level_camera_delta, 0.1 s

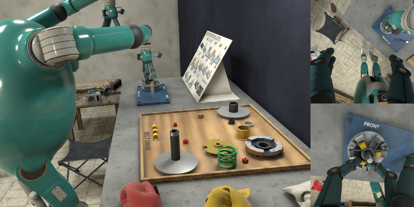R -66 376 1421, -2 100 -6, 32 -5 -95, 54, tips 0 -11 145, 12 102 130, -12 18 146. L -223 157 1469, 0 100 0, 66 0 -75, 126, tips 0 75 145, 12 -74 147, -12 -74 147. Base. Camera 441, -2 34 94, 100 7 0

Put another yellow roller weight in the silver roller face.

R500496500500500500501t500499500i500502498m500500500 L500500500 B500500500
